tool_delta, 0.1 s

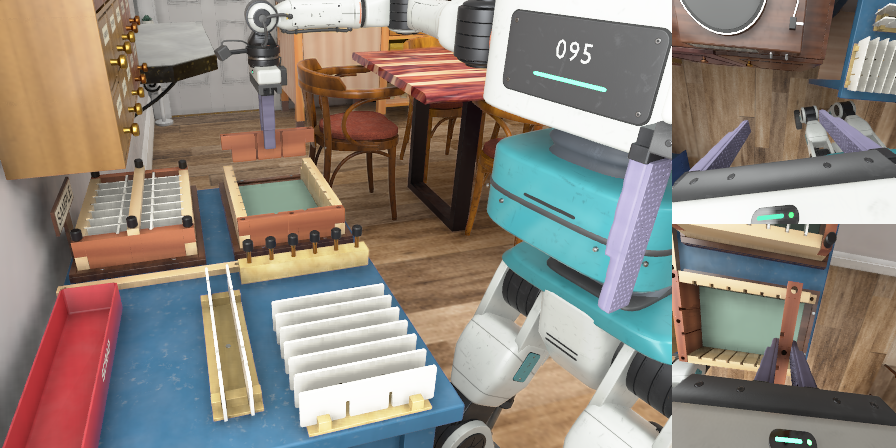R -148 387 1124, 0 100 0, -28 1 96, 20. L 246 234 270, 0 100 0, -49 0 87, 128. Base. Camera 1263, 0 47 88, 100 0 0

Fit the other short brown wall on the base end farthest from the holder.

R499538506499500500489 L500500500 B500500500
